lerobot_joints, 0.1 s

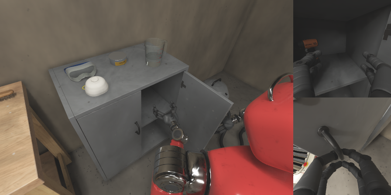R joints 73 39 -79 84 108 -55 24, 559 -74 65, -10 69 -72, 100 7 -7, 0, tips 18 -4 145, 18 5 145, -18 4 145, -18 -6 145. L joints 6 3 -15 125 118 49 -37, 568 278 221, 89 45 -5, 45 -89 0, 104, tips 18 60 147, 18 -60 146, -18 -60 146, -18 60 146. Torso joints 197. Camera -76 299 915, 71 10 -70, 16 -99 2
{"right_j1.pos": 72.9, "right_j2.pos": 38.9, "right_j3.pos": -79.3, "right_j4.pos": 83.9, "right_j5.pos": 108.2, "right_j6.pos": -54.9, "right_j7.pos": 24.3, "right_grip.pos": 0, "right_thumb_x.pos": 18.3, "right_thumb_y.pos": -4.4, "right_thumb_z.pos": 145.5, "right_index_x.pos": 18.4, "right_index_y.pos": 5.3, "right_index_z.pos": 145.1, "right_middle_x.pos": -18.4, "right_middle_y.pos": 4.2, "right_middle_z.pos": 144.6, "right_ring_x.pos": -18.4, "right_ring_y.pos": -5.6, "right_ring_z.pos": 144.9, "left_j1.pos": 6.0, "left_j2.pos": 2.6, "left_j3.pos": -14.7, "left_j4.pos": 125.4, "left_j5.pos": 118.4, "left_j6.pos": 49.4, "left_j7.pos": -37.2, "left_grip.pos": 83, "left_thumb_x.pos": 18.4, "left_thumb_y.pos": 60.0, "left_thumb_z.pos": 146.8, "left_index_x.pos": 18.4, "left_index_y.pos": -60.0, "left_index_z.pos": 146.4, "left_middle_x.pos": -18.4, "left_middle_y.pos": -60.0, "left_middle_z.pos": 146.4, "left_ring_x.pos": -18.4, "left_ring_y.pos": 60.0, "left_ring_z.pos": 146.4, "t1.pos": 196.5}

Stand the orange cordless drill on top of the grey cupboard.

{"right_j1.pos": 74.2, "right_j2.pos": 39.8, "right_j3.pos": -79.3, "right_j4.pos": 85.5, "right_j5.pos": 108.2, "right_j6.pos": -55.0, "right_j7.pos": 25.6, "right_grip.pos": 0, "right_thumb_x.pos": 18.2, "right_thumb_y.pos": 15.6, "right_thumb_z.pos": 133.5, "right_index_x.pos": 18.4, "right_index_y.pos": -22.7, "right_index_z.pos": 127.1, "right_middle_x.pos": -18.4, "right_middle_y.pos": -22.8, "right_middle_z.pos": 127.6, "right_ring_x.pos": -18.4, "right_ring_y.pos": 22.4, "right_ring_z.pos": 126.9, "left_j1.pos": 6.5, "left_j2.pos": 3.7, "left_j3.pos": -15.4, "left_j4.pos": 125.8, "left_j5.pos": 118.4, "left_j6.pos": 50.4, "left_j7.pos": -36.5, "left_grip.pos": 82, "left_thumb_x.pos": 18.4, "left_thumb_y.pos": 60.2, "left_thumb_z.pos": 146.8, "left_index_x.pos": 18.4, "left_index_y.pos": -59.9, "left_index_z.pos": 147.1, "left_middle_x.pos": -18.4, "left_middle_y.pos": -59.9, "left_middle_z.pos": 147.1, "left_ring_x.pos": -18.4, "left_ring_y.pos": 59.9, "left_ring_z.pos": 147.1, "t1.pos": 188.3}
